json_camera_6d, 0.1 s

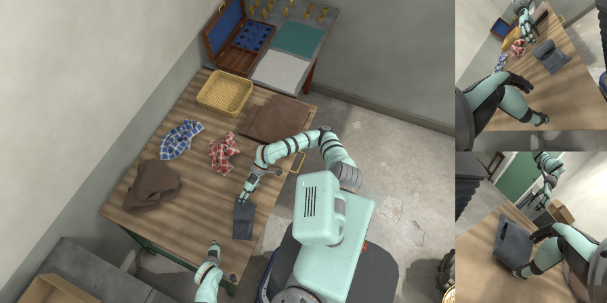R 85 188 1369, -13 68 73, -60 53 -60, 66, tips 13 0 104, 18 78 105, 3 79 105. L -39 397 1226, 5 50 86, 2 86 -50, 58, tips 13 -4 105, 17 -75 106, 4 -75 105. Base. Camera 2148, -5 -50 -86
{"right": {"position": [0.085, 0.188, 1.369], "rotation": [0.791, 0.511, -0.336, -0.598, 0.531, -0.600], "gripper": 0.066, "thumb": [0.013, 0.000, 0.104], "index": [0.018, 0.078, 0.105], "middle": [0.003, 0.079, 0.105]}, "left": {"position": [-0.039, 0.397, 1.226], "rotation": [0.998, -0.041, -0.037, 0.017, 0.864, -0.504], "gripper": 0.058, "thumb": [0.013, -0.004, 0.105], "index": [0.017, -0.075, 0.106], "middle": [0.004, -0.075, 0.105]}, "base": [0.000, 0.000, 0.000]}

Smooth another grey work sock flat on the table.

{"right": {"position": [0.081, 0.193, 1.372], "rotation": [0.850, 0.433, -0.300, -0.516, 0.572, -0.637], "gripper": 0.066, "thumb": [0.013, 0.000, 0.105], "index": [0.018, 0.078, 0.106], "middle": [0.004, 0.079, 0.105]}, "left": {"position": [-0.039, 0.397, 1.226], "rotation": [0.998, -0.041, -0.037, 0.017, 0.864, -0.503], "gripper": 0.058, "thumb": [0.013, -0.004, 0.105], "index": [0.018, -0.074, 0.106], "middle": [0.004, -0.075, 0.105]}, "base": [0.000, 0.000, 0.000]}
